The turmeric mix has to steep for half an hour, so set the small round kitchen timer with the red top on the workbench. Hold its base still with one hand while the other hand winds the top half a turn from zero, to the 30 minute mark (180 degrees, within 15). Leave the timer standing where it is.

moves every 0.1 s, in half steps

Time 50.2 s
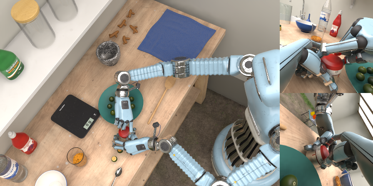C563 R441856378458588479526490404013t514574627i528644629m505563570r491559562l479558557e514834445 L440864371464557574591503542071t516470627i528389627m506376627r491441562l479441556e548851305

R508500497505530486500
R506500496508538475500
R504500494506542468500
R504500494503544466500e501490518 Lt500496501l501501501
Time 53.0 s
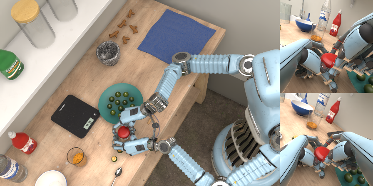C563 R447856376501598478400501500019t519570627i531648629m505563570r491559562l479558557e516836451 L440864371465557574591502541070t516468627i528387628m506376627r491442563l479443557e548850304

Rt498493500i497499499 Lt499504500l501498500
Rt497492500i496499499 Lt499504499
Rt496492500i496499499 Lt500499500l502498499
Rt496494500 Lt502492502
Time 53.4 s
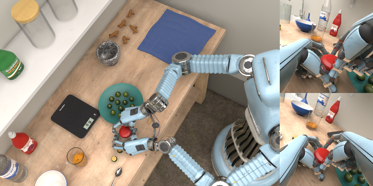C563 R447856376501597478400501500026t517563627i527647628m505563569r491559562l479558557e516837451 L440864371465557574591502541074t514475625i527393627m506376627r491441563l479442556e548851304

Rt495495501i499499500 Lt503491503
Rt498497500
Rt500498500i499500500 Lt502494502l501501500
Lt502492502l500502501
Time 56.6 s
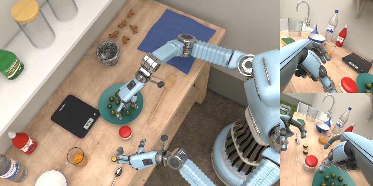C563 R454826389512597481413501450028t517560628i525647628m505562569r491559562l479558557e520822468 L450841349465557574591502541092t515487622i525379627m506376627r491441563l479442556e558835284

hold
Lt500499501
Lt500498501
Lt500498501
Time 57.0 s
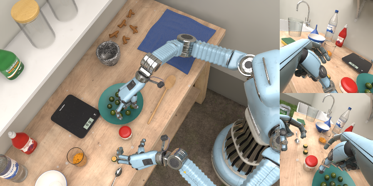C563 R454826389512597481413501451028t517560628i525647628m505562569r491559562l479558557e520822468 L450841349465557574591502541091t515485624i525379627m506376627r491441563l479442556e558835284

Lt500498501
hold
Lt500499500
hold
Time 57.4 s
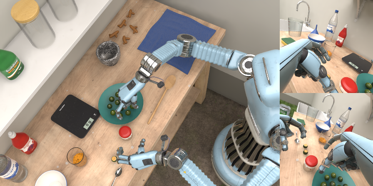C563 R454826389512597481413501451028t517560628i525647628m505562569r491559562l479558557e520822468 L450841349465557574591502541089t515483624i525379627m506376627r491441563l479442556e558835284

hold
Lt500501500
Lt500502499
Lt500502499
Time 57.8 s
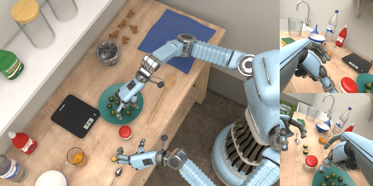C563 R454826389512597481413501451028t517560628i525647628m505562569r491559562l479558557e520822468 L450841349465557574591502541090t515484624i525379627m506376627r491441563l479442556e558835284

Lt500499500
Lt500500501
Lt500501499
Lt500502499
Lt500501499
Lt500500501
Lt500501500
Lt500501499
Lt500502499
Lt499500500
Lt500501500
Lt500501499
Lt500499500
hold
Lt500501500
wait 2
Lt500499500
done
